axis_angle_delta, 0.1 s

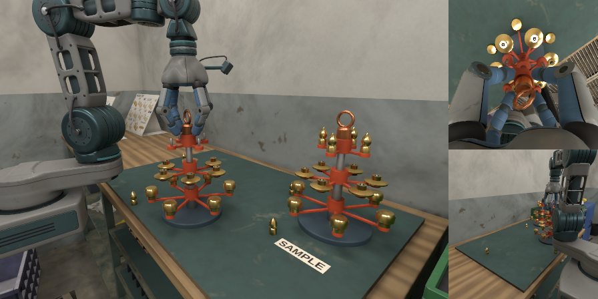R 383 -235 239, 0 0 -100, -100 -8 0, 44, tips 0 -32 157, 32 0 157, 0 31 157, -31 0 157. Base. Camera 87 -739 339, 61 75 -26, 78 -63 -1

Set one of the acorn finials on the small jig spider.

position: 0.0 0.0 0.3; rotation: 0.12 0.00 0.99 0.1; gripper: 5.3; thumb: 0.0 -0.6 0.0; index: 0.7 0.0 0.0; middle: 0.0 0.7 0.0; ring: -0.7 0.0 0.0
base: 0.0 0.0 0.0
